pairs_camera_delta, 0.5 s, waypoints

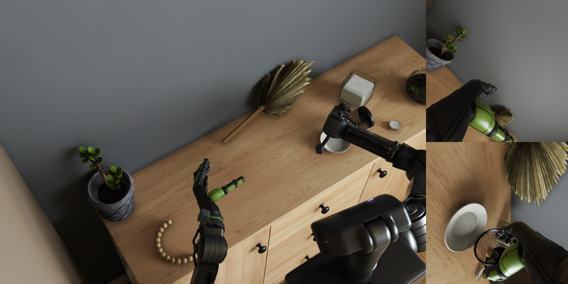R 484 -62 1846, 78 19 60, -41 -58 71, 74, tips 16 2 126, 20 93 127, 5 91 126, -12 91 122, -28 93 108. L 26 80 1418, 58 -69 42, 79 36 -50, 96, tips 15 12 123, 21 -106 124, 4 -106 125, -13 -107 122, -28 -104 102. Camera 2373, -3 -57 -82

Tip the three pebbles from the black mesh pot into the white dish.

R: position x=-6 y=+2 z=-1 rotation rx=+3.8 ry=+6.2 rz=-4.5 grip=-15 thumb thumb_x=-1 thumb_y=+34 thumb_z=-3 index index_x=+0 index_y=-10 index_z=+1 middle middle_x=+0 middle_y=-18 middle_z=-2 ring ring_x=+0 ring_y=+0 ring_z=+0 little little_x=+0 little_y=+1 little_z=+0 | L: position x=+1 y=+0 z=+0 rotation rx=+0.1 ry=+0.0 rz=+0.0
